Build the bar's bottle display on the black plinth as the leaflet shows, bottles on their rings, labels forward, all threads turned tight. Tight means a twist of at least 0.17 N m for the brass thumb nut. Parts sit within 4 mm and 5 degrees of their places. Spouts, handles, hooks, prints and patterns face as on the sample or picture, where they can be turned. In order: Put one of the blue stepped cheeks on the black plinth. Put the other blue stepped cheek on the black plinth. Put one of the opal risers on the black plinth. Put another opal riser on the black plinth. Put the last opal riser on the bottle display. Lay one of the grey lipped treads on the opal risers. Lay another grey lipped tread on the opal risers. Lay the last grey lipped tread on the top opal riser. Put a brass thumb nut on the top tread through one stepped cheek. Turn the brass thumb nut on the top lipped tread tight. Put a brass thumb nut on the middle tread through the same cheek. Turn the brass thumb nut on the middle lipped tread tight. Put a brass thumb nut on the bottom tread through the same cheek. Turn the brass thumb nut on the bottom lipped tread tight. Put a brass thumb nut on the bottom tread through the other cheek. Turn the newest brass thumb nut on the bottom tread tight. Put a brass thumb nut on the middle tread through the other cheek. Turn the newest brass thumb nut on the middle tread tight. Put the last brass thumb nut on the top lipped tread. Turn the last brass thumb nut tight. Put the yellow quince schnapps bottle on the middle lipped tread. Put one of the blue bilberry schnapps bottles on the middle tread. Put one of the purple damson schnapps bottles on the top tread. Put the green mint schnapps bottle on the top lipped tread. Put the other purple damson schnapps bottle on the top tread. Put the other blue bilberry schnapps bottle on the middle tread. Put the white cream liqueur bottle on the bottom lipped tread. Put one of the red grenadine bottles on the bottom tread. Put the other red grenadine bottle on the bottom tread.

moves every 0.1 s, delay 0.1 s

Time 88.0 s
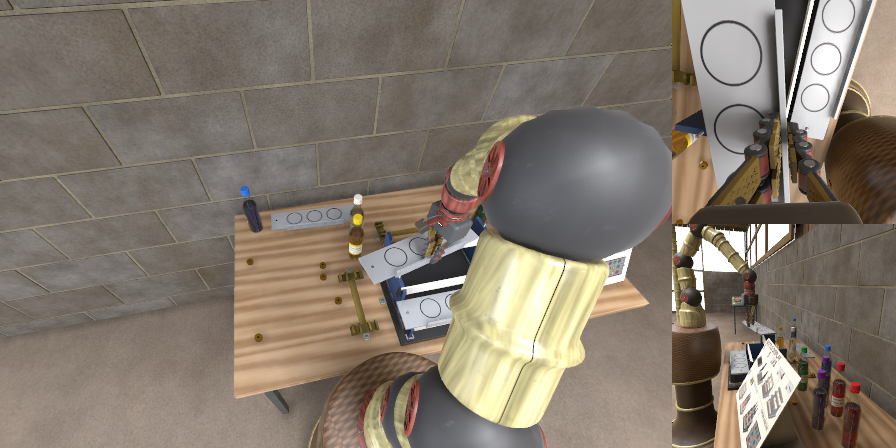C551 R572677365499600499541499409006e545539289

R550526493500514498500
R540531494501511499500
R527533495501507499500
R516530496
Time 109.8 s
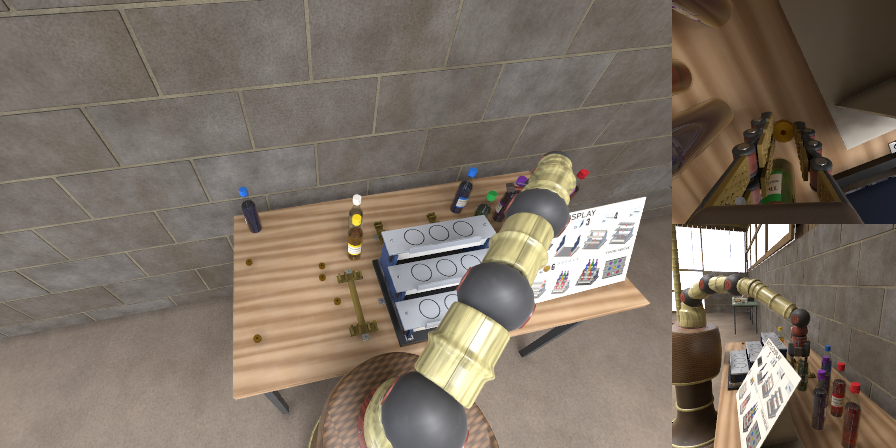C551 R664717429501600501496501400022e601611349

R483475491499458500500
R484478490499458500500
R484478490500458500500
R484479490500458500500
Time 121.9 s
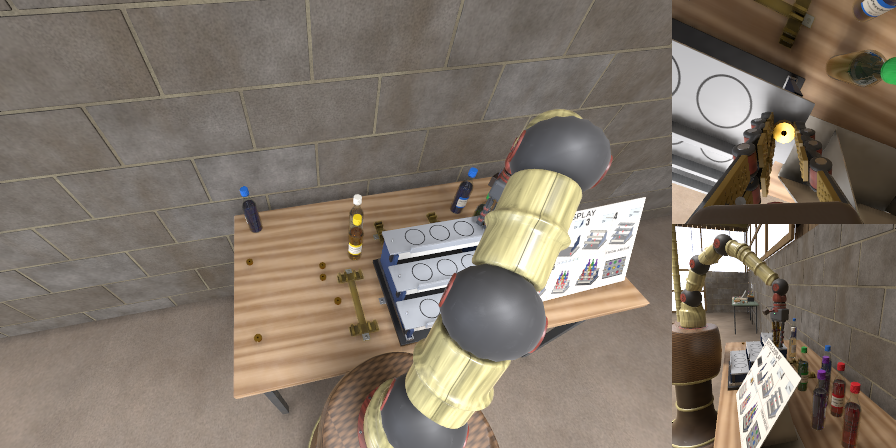C551 R624690408500600499585501553022e577566331

R501498498501562499500
R501498498501562499500
R500498498501562499500
R500498497500562499500
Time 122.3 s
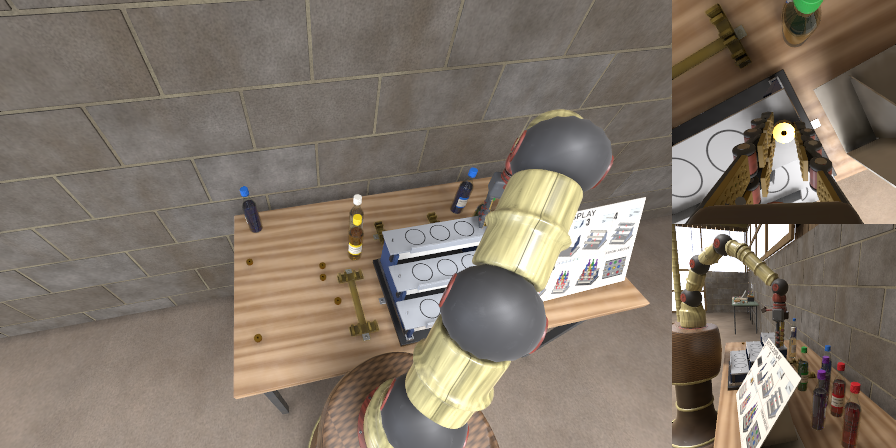C551 R624690408500600499594500467022e577566331

R500498497500562499500
R500498497500562499500
R500498497500561499500
R499498497500561499500
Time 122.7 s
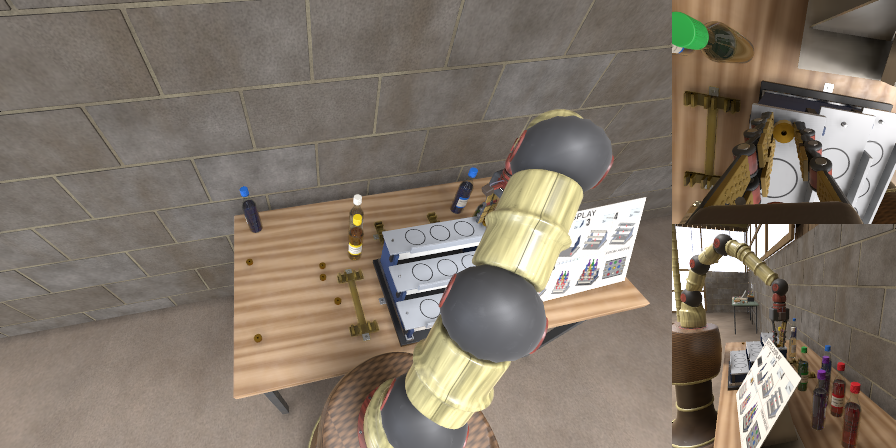C551 R624690407500600499532500405022e577566330

R499498497500562499500
R499498497500562499500
R499498498500561500500
R499498498500561500500
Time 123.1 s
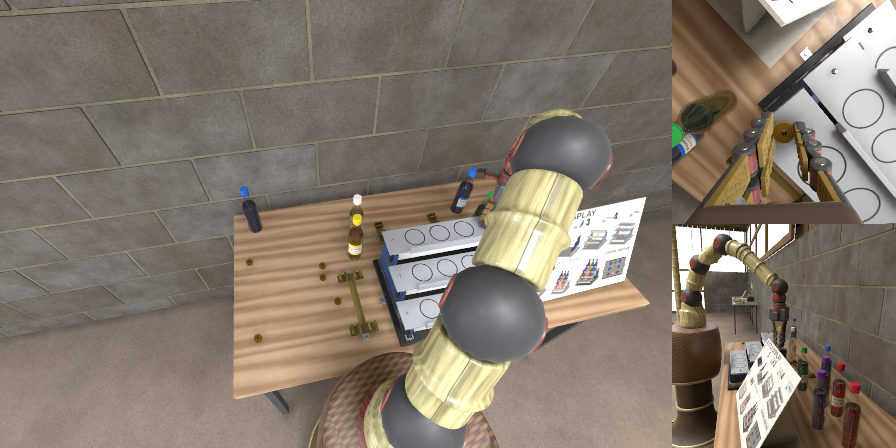C551 R624690407500600499445499416022e576566330

R499498498500561499500
R499498499500561499500
R499498499500562499500
R499498499500558500500
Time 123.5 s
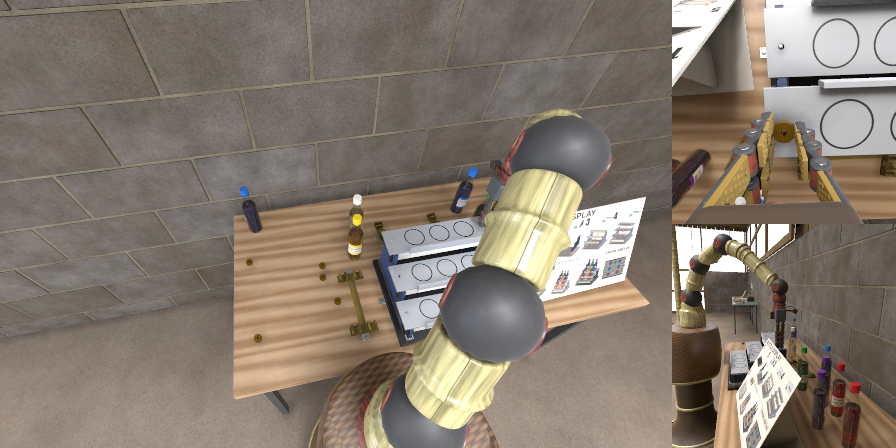C551 R623690408500600499400500502022e576566330

R499498499500536500500
R499498499500513500500
hold
hold
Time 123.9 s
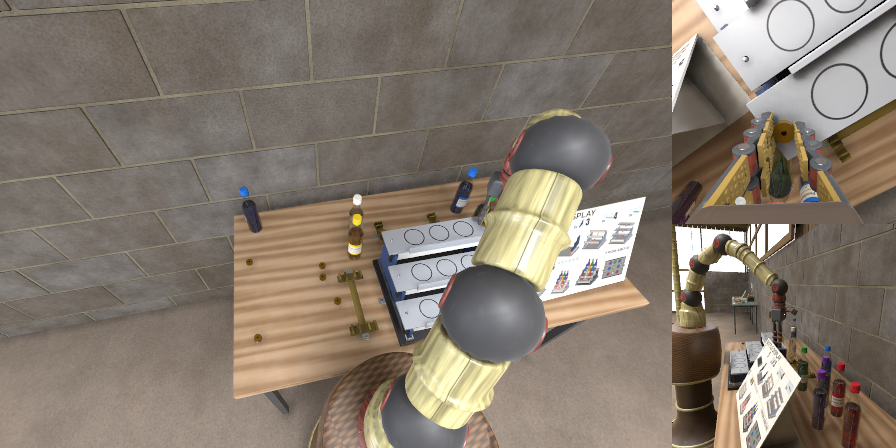C551 R623690408500600500406500533022e576566331

R500498499500500500511
hold
hold
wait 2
R499497499
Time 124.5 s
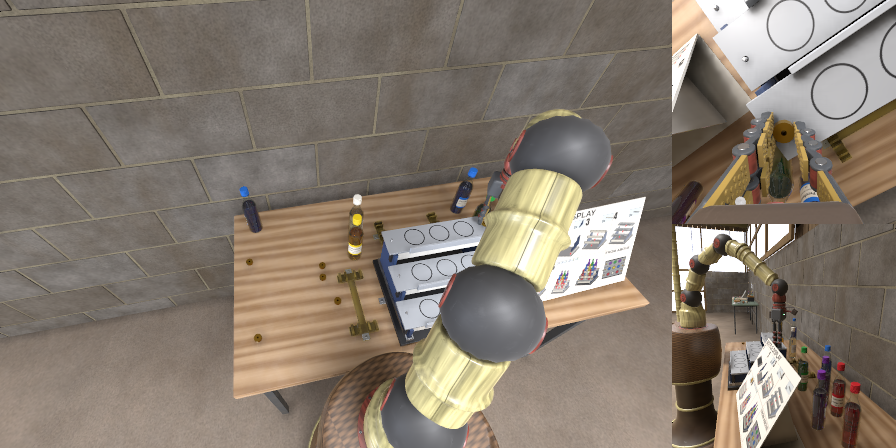C551 R623690408500600500406500533023e576566331

hold
hold
R500499498500496500500
R500499498500475500500
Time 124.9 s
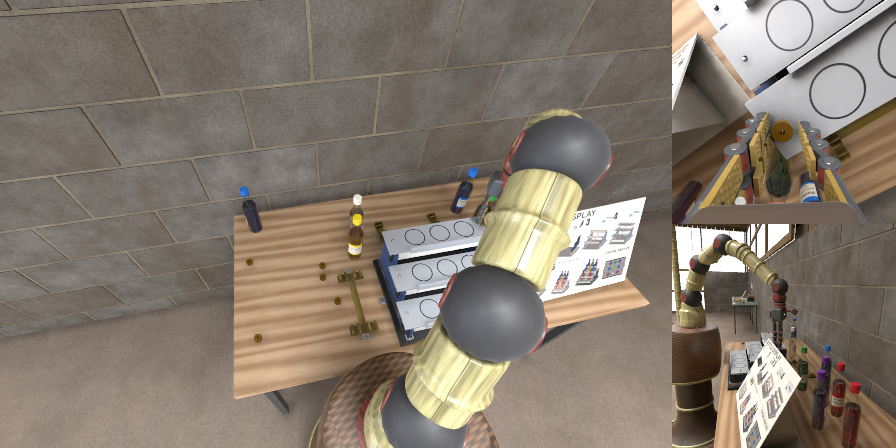C551 R623689408500600499406500533033e576566331

R499498498500453500500
R499498498500442500500
R500498498500439500500
R500498498500438500500
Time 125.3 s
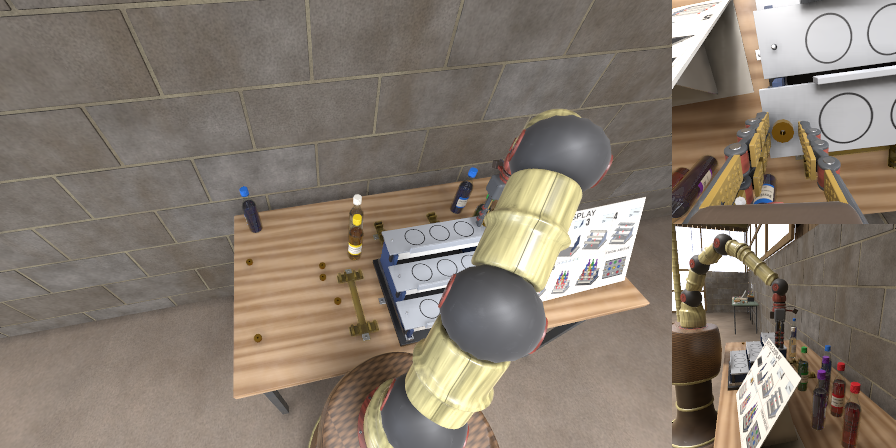C551 R623690408500600499406500467033e576566330

R500498498500439500500
R500498498500439500500
R501498498500439500500
R501498498500439500500
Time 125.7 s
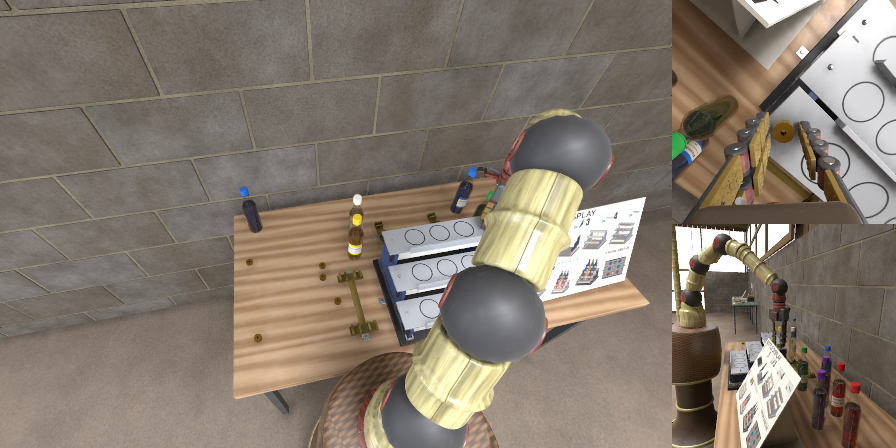C551 R624690407500600500457500410033e576566330

R501498498500439500500
R500498499499438500500
R500498499499438500500
R500499499500439500500
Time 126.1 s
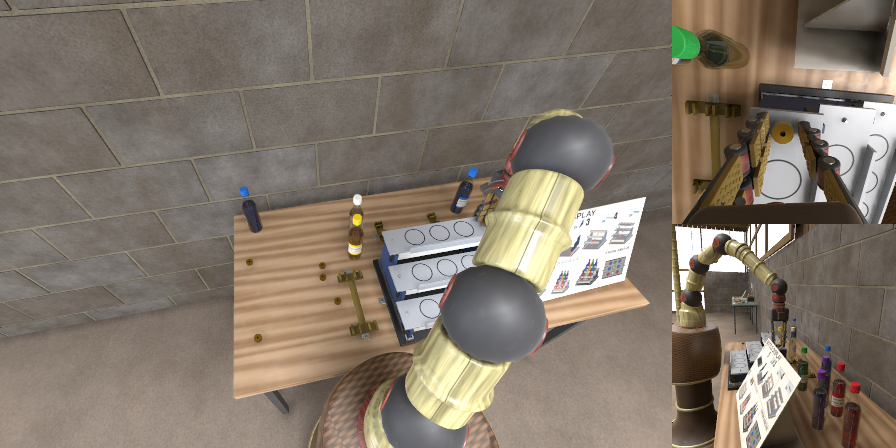C551 R624689407500600500544499410033e576566330

R500498499500439500500
R500498499500439500500
R500498500500439500500
R500498500500439500500
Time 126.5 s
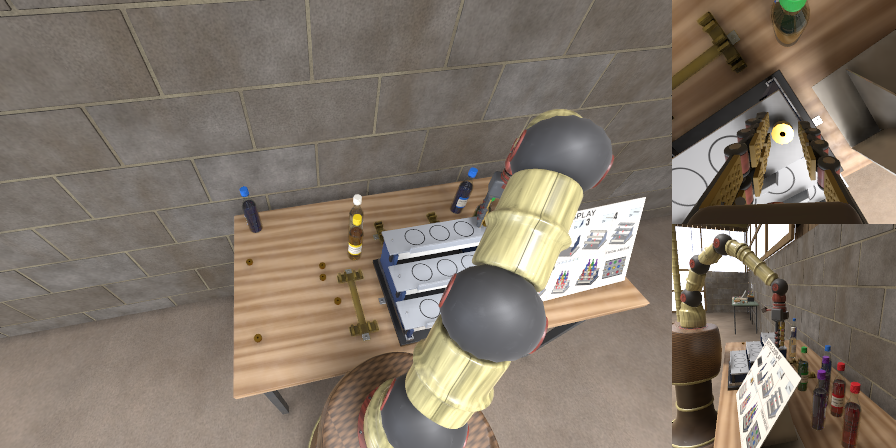C551 R624690408500600500598500479033e577566331

R499498500500439500500
R499498499500439500500
R499498499500438500500
R499498499500438500500
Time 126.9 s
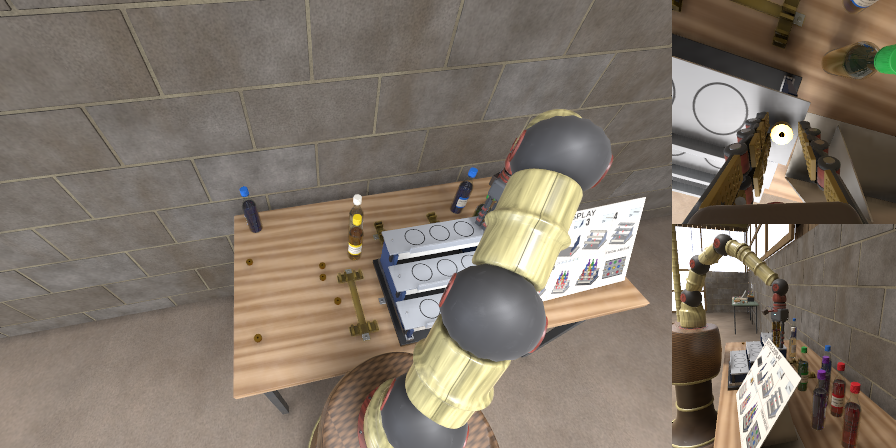C551 R624690408500600500578500563033e577566331

R499498499500443500479
R499498499500464500500
Re499506500
R499498498500498500500
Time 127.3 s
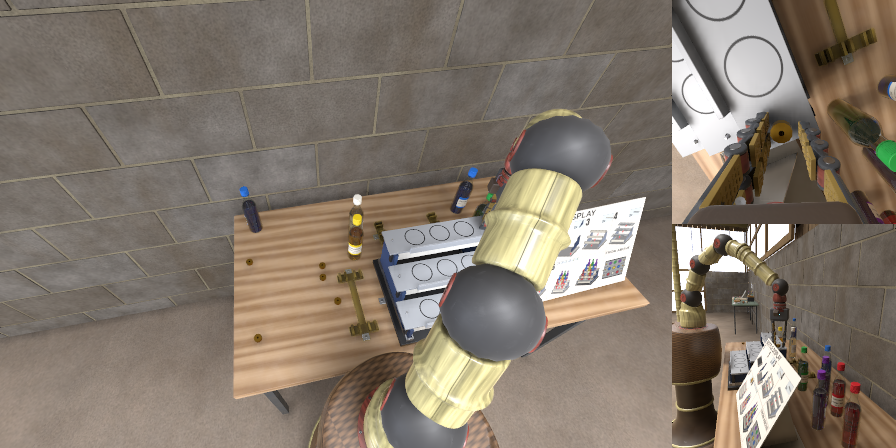C551 R624690408500600499513501599033e577566331

hold
hold
hold
hold
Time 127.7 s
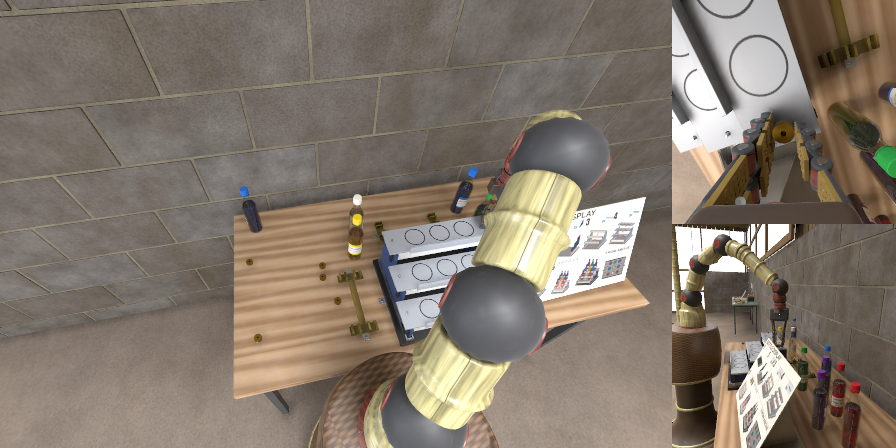C551 R624690408500600499511501599023e576567331

hold
hold
R500498499500504499500
R500498499500525499500
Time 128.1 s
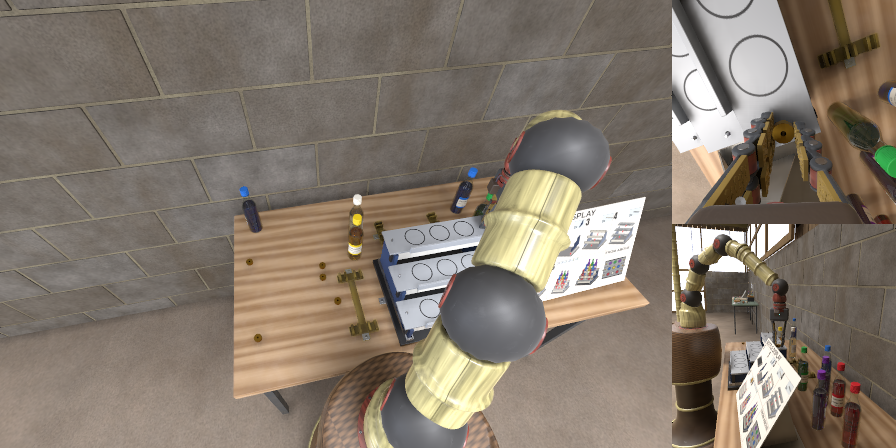C551 R624690408500600499511501599022e576567331

R500498499501548500500
R501498499501559500500
R501498499501561500500
R501498499501561499500
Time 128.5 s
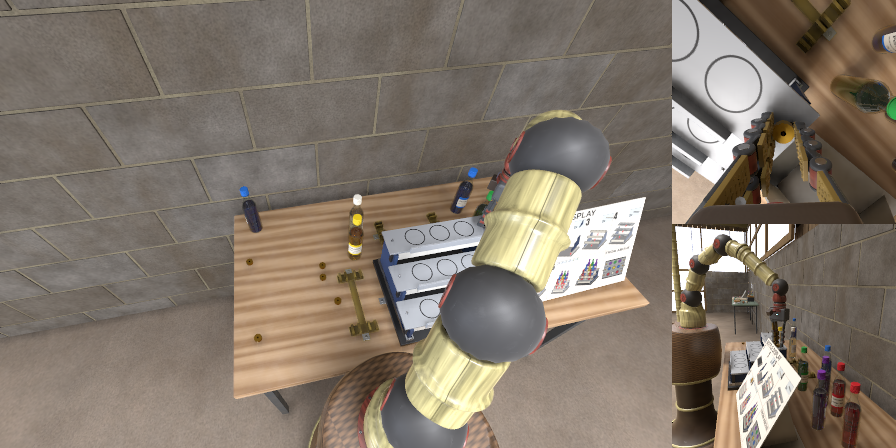C551 R624690408500600499563501577022e577567331

R500498498501561499500
R500498498501561499500
R500498498501562499500
R500498498501562499500
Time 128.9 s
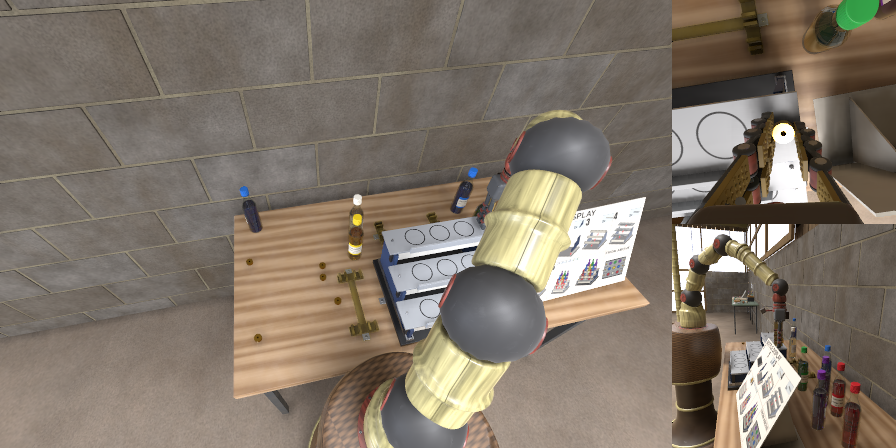C551 R624690408500600499600500499022e577567331

R500498498501561499500
R500498498500561499500
R500498498500562499500
R499498498500562499500
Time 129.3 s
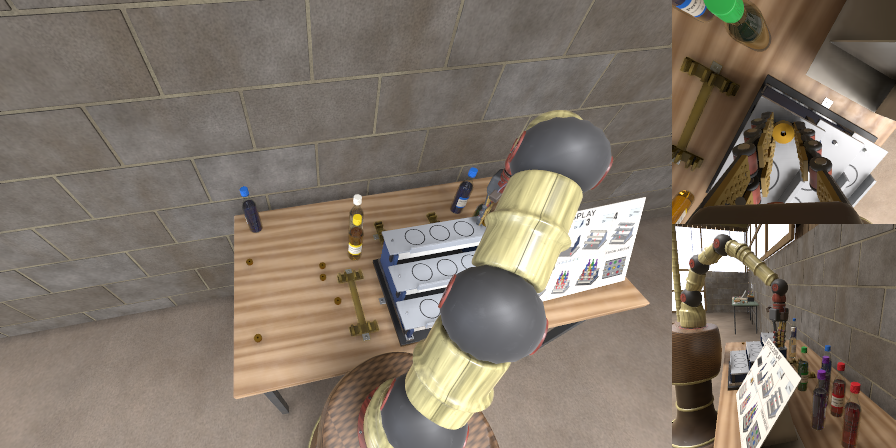C551 R624690408500600499562500421022e577566330

R499498498500561499500
R499498498500561500500
R499498498500561500500
R499498498500561499500
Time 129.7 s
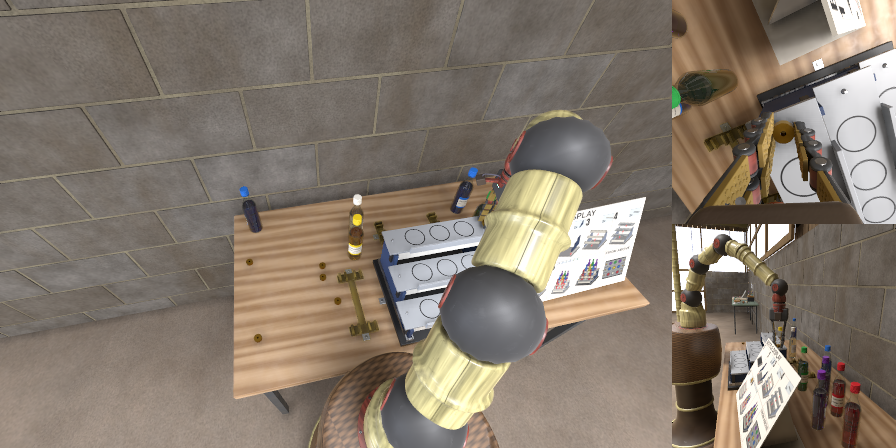C551 R624690407500600499476499403022e576566330

R499498498500561499500
R499498499501562500500
R499498499501562500500
R499498499500561499500
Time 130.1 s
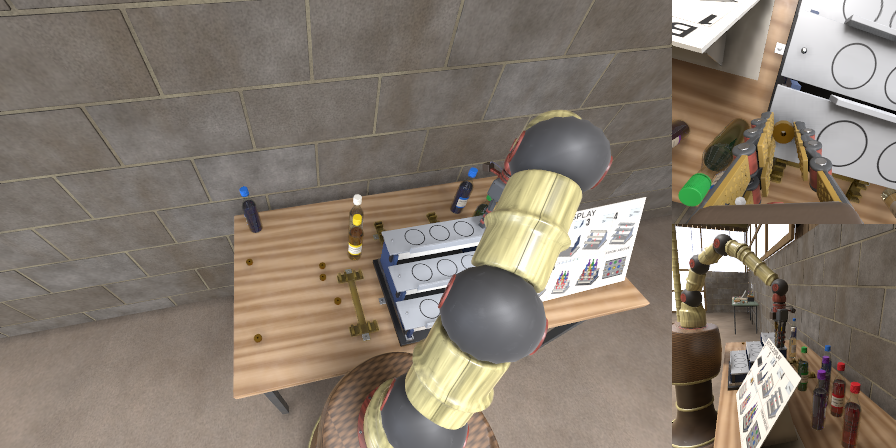C551 R624690407500600499409500458022e576566330

R499498499500557499500
R500498499500537500500
hold
hold
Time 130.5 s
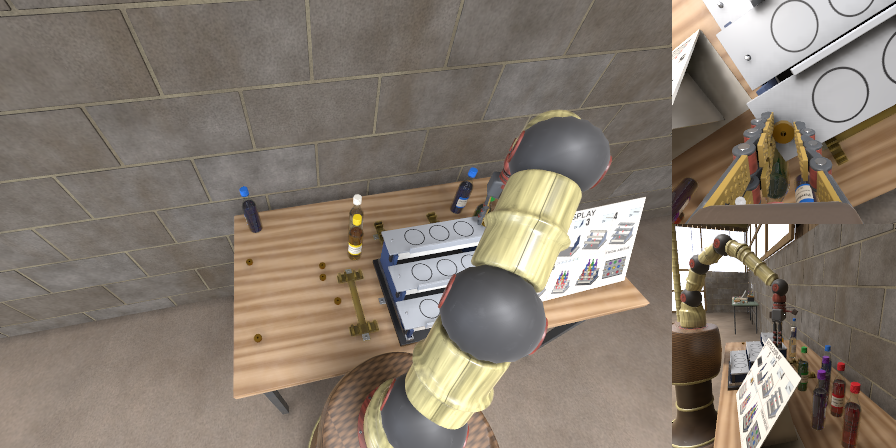C551 R623690408500600499405500532022e576566330

R499498499500500499500
hold
hold
hold
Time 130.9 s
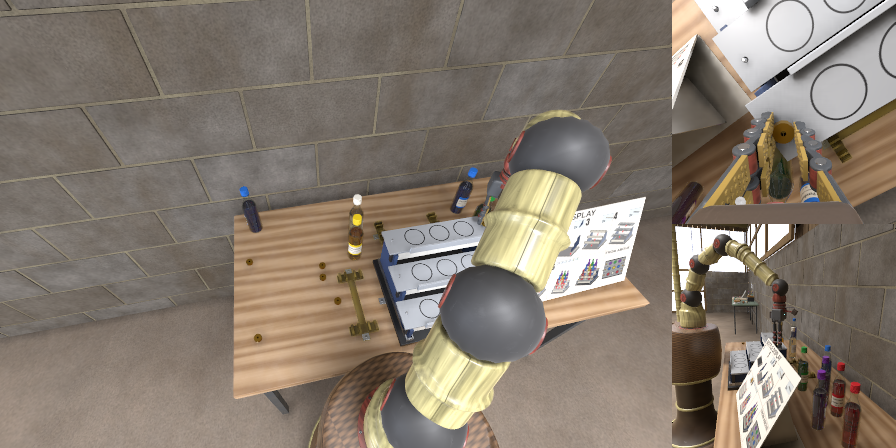C551 R623690408500600499406500534022e576566331

hold
R500498499500500500511
hold
hold
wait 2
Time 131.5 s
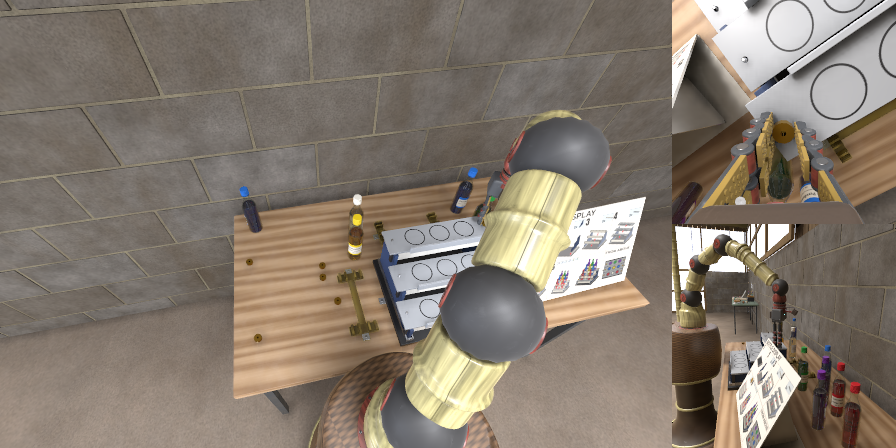C551 R623690408500600499406500534026e576567331

hold
R499498498501486500500
R499498498500463500500
R500498497500446500500
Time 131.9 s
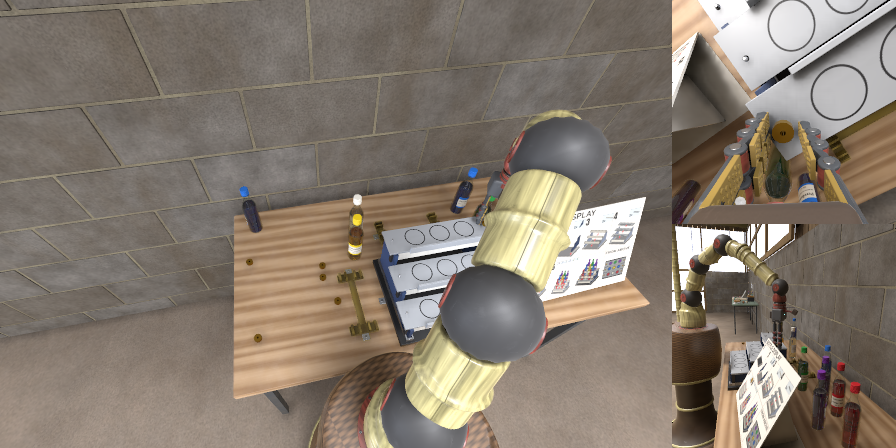C551 R623690408500600500402500519033e576566330

R500498498500440500500
R500498498500438500500
R500498498500438500500
R500498498500439500500
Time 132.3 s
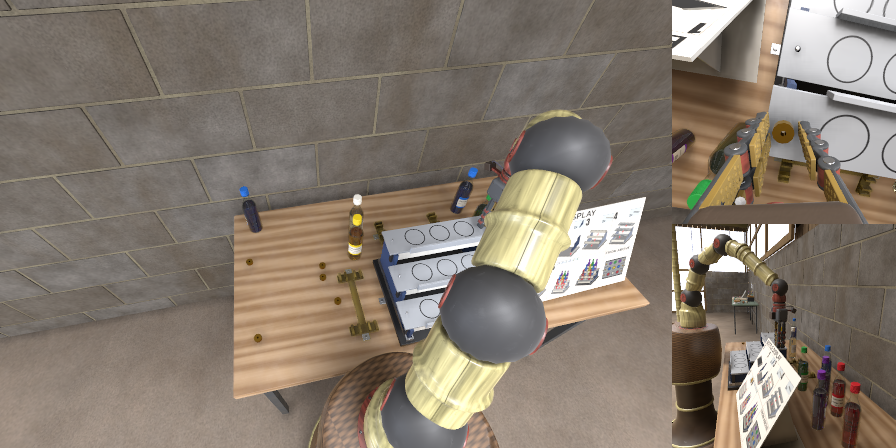C551 R623690408500600499416500446033e576566330

R500498498500439500500
R500498498500439500500
R501498498500439500500
R501498499500439500500
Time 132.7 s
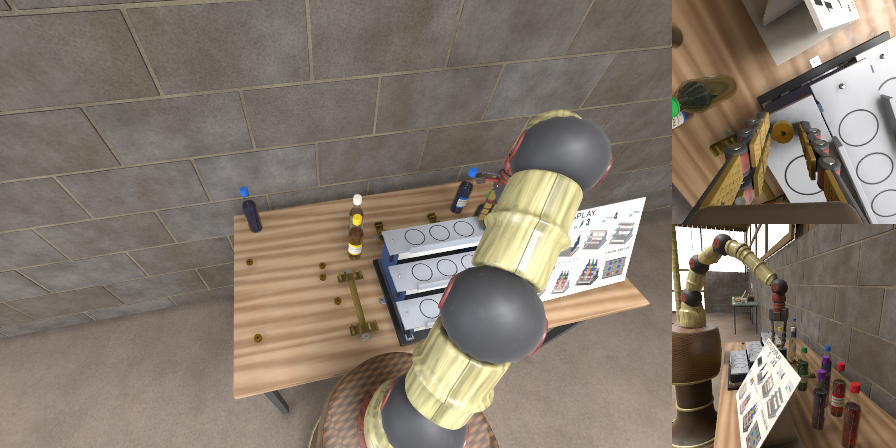C551 R624690407500600500490500401033e576566330

R500498499500439500500
R500498499499438500500
R500498499499438500500
R500499499500439500500
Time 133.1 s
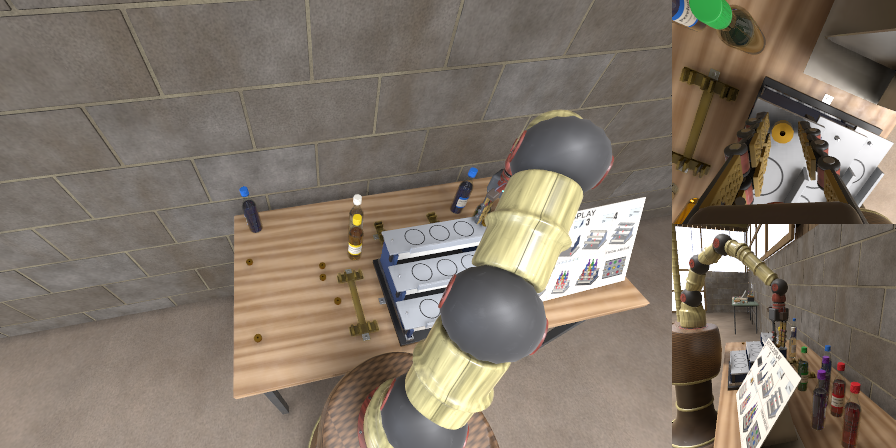C551 R624690408500600499572499430033e576566330

R500498499500439500500
R500498499500439500500
R499498500500439500500
R499498500500439500500
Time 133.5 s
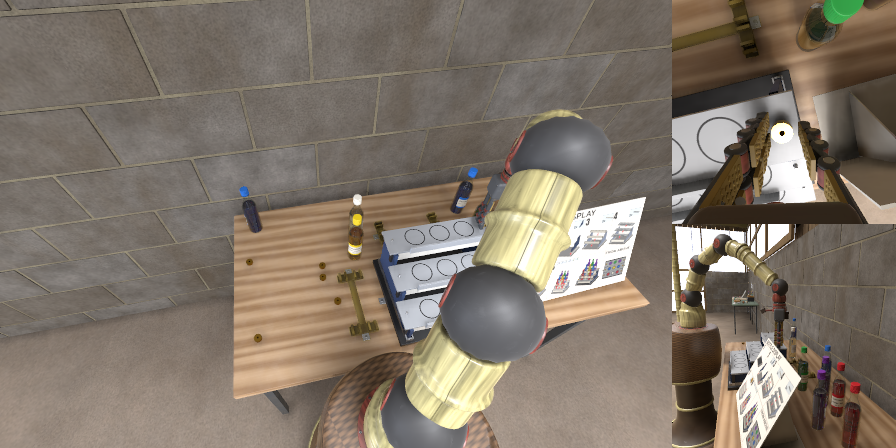C551 R624690408500600499599500513033e577566331

R499498500500439500500
R499498499500439500500
R499498498500438500500
R499498499500452500479
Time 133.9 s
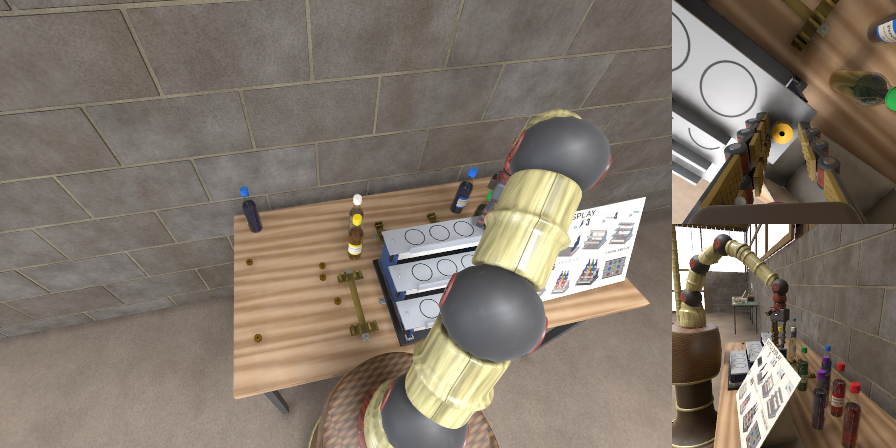C551 R624690408500600499552500585033e577566331

R499498499500476500500
hold
hold
hold
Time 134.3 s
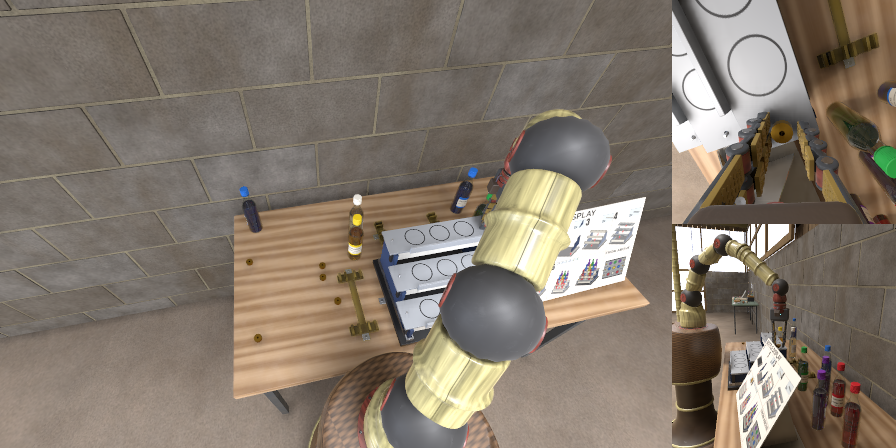C551 R624690408500600499511501599028e576566331

hold
hold
hold
hold
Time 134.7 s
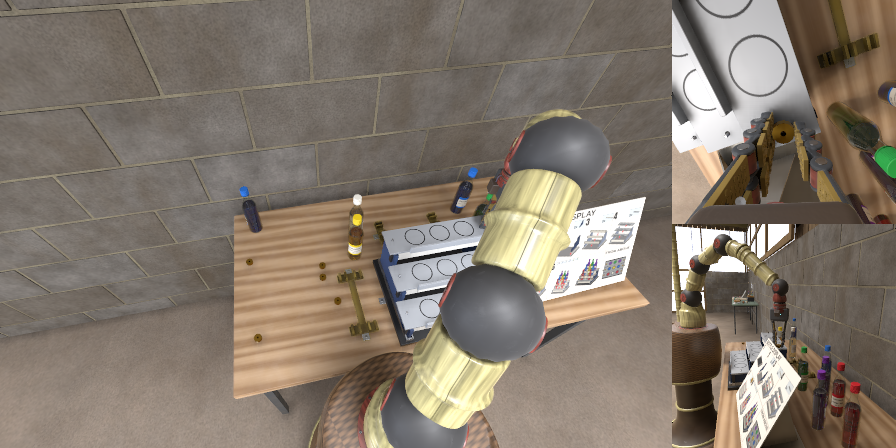C551 R624690408500600499511501599022e576566331

hold
R500498499500513500500
R500498499500537500500
R500498498500555500500
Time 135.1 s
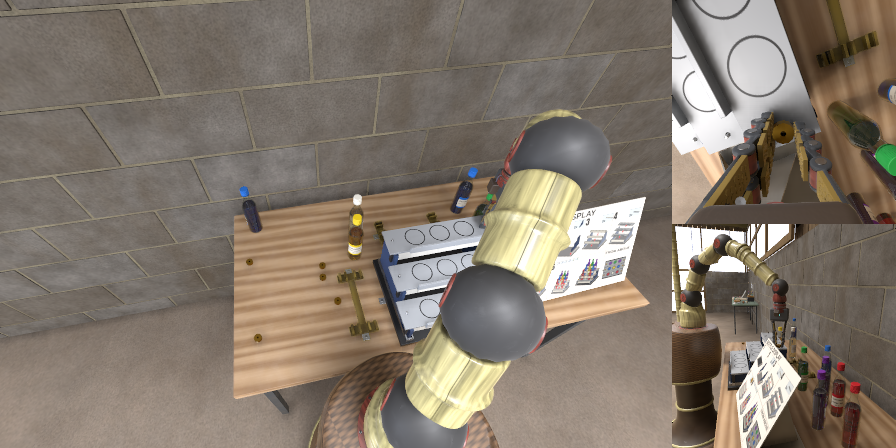C551 R624690408500600499518501598022e576566331

R501498498501560500500
R501498498501561499500
R501498498500562499500
R500498498501562499500
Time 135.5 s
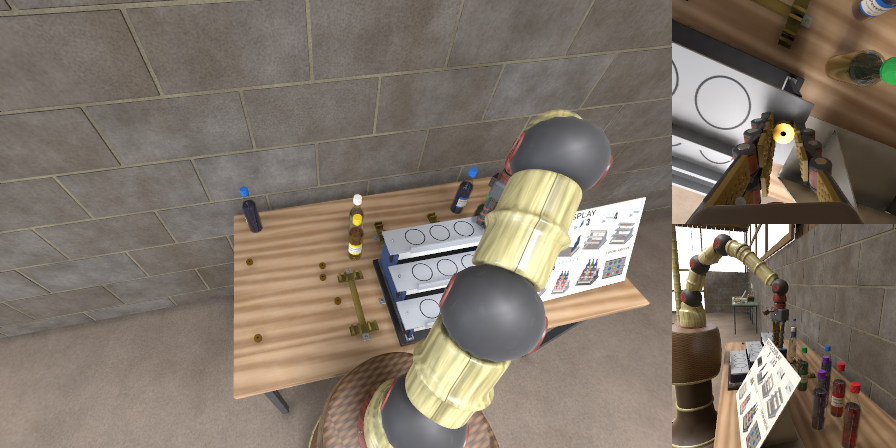C551 R624690408500600499585500553022e577566331

R500498497501561499500
R500498497500561499500
R500498497500561500500
R500498497501561500500
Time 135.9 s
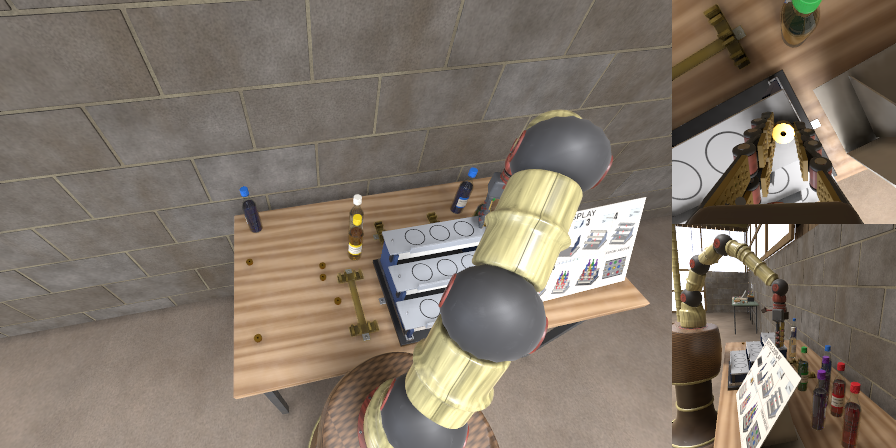C551 R624690408500600499594500466022e577566330

R499498497500561499500
R499498497500562499500
R499498498500562499500
R499498498500561500500
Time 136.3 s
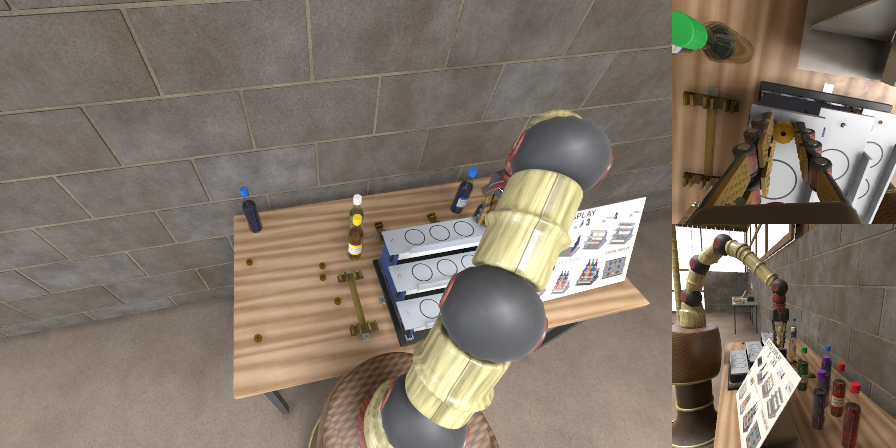C551 R624690407500600499532499405022e577566330

R499498498501561499500
R499498498500561499500
R499498499500561500500
R499498499501562500500
